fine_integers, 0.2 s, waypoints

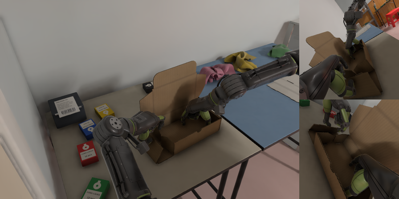R 535 16 16, 2 0 -100, 85 53 1, 52, tips 13 -1 124, 15 89 126, 6 44 68, -10 41 60, -21 40 54. L 546 186 53, 11 -38 -92, -24 89 -39, 23, tips 16 -20 106, 17 -73 107, 7 -43 72, -10 -40 64, -21 -40 57. Base. Camera 70 495 616, 69 -42 -59, -54 -84 -3
53472,1631,1645,15232,27311,112,5237,1313,-77,12399,1454,8916,12564,639,4405,6769,-993,4144,6010,-2146,4034,5437,54595,18618,5264,-3926,29930,-6100,2268,1627,-2021,10612,1662,-7270,10697,665,-4308,7168,-987,-4013,6371,-2145,-3968,5696,0,0,0

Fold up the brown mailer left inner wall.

53199,1293,-215,15250,27289,30,3689,1514,458,12448,1555,8797,12635,640,4406,6963,-995,4094,6118,-2134,3937,5610,54693,17656,4870,-3906,29459,-7547,2485,1676,-1864,10652,1615,-7356,10727,663,-4338,7416,-996,-4077,6560,-2146,-3959,5847,-9,4,-2
